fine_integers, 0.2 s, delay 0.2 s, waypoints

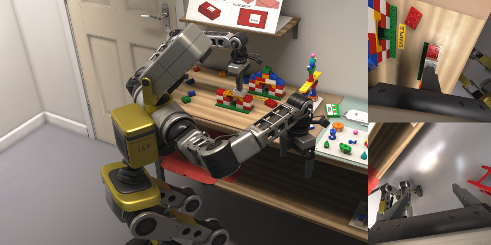R 291 -447 160, 0 0 -100, 0 -100 0, 110. L 451 125 110, 0 0 -100, -86 -51 0, 0. Base. Camera -455 -1324 1074, 34 76 -55, 89 -45 -8
29080,-44730,15960,-31414,-5,-13,11000,45099,12507,10996,27254,-15620,65,0,0,0,0

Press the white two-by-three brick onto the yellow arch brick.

29166,-44727,15886,-31414,-6,1,11000,45099,12507,10496,27214,-15618,-40,65,-3,-3,2
